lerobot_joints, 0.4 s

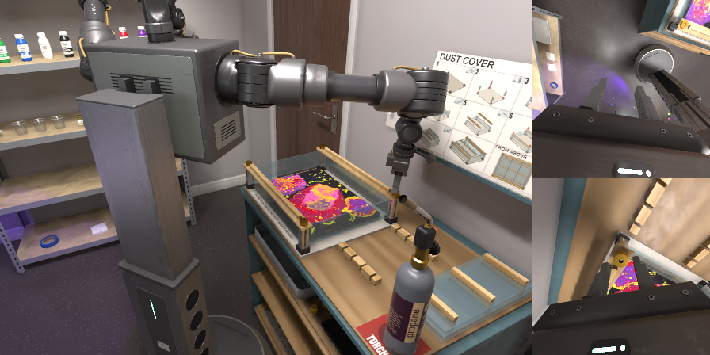R joints 80 71 -103 85 -65 0 12, 441 -571 995, 3 4 -100, -100 -4 -3, 40. L joints 142 38 -130 119 -68 32 -54, 451 302 1304, 0 0 -100, -60 -80 0, 50. Torso joints 918. Base. Camera -638 -639 1588, 78 41 -48, 45 -89 -3
{"right_j1.pos": 80.0, "right_j2.pos": 70.9, "right_j3.pos": -102.9, "right_j4.pos": 85.3, "right_j5.pos": -65.4, "right_j6.pos": 0.3, "right_j7.pos": 11.9, "right_grip.pos": 37, "left_j1.pos": 141.7, "left_j2.pos": 37.9, "left_j3.pos": -129.9, "left_j4.pos": 118.7, "left_j5.pos": -67.7, "left_j6.pos": 32.0, "left_j7.pos": -53.7, "left_grip.pos": 45, "t1.pos": 917.7, "forward.pos": 0.0, "left.pos": 0.0, "turn_left.pos": 0.0}

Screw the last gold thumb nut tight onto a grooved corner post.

{"right_j1.pos": 79.9, "right_j2.pos": 70.2, "right_j3.pos": -103.4, "right_j4.pos": 84.7, "right_j5.pos": -65.7, "right_j6.pos": -0.1, "right_j7.pos": 10.5, "right_grip.pos": 33, "left_j1.pos": 141.7, "left_j2.pos": 37.8, "left_j3.pos": -129.9, "left_j4.pos": 118.7, "left_j5.pos": -67.7, "left_j6.pos": 32.0, "left_j7.pos": -53.7, "left_grip.pos": 45, "t1.pos": 917.7, "forward.pos": 0.1, "left.pos": 0.0, "turn_left.pos": 0.0}
